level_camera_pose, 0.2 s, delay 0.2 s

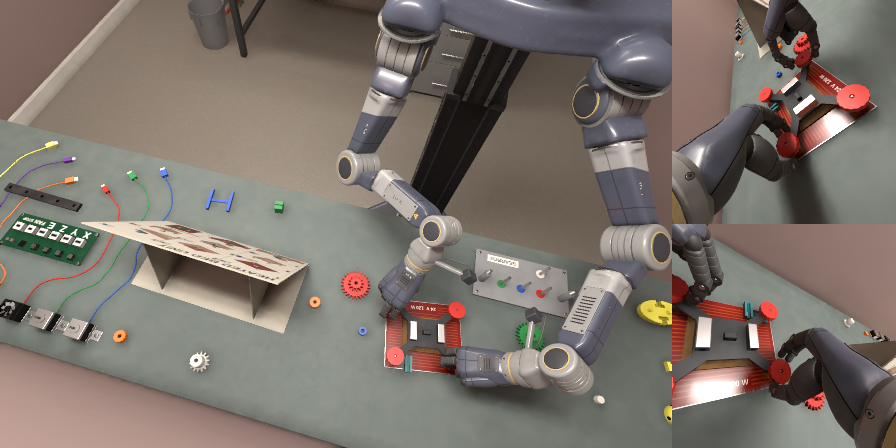R 180 874 246, 0 100 0, -64 0 -76, 42, tips 16 18 124, 24 75 125, 6 75 125, -10 41 56, -22 42 51. L 319 876 107, 1 100 0, 98 -1 -18, 42, tips 15 -19 124, 24 -76 126, 7 -76 126, -10 -42 56, -22 -42 51. Base. Camera 921, 3 88 47, 100 -3 0
R545719311500600500436500424042t500500500i500500500m500500500r500500500l500500500 L580719277501600500598499482042t500500500i500500500m500500500r500500500l500500500 B500500500

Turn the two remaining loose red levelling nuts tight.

R545718312500600500505500400046t499498500i500502500m500502500r500499504l501499503 L579719277500600500584500554047t500502500i499497500m500498500r500501506l501502506
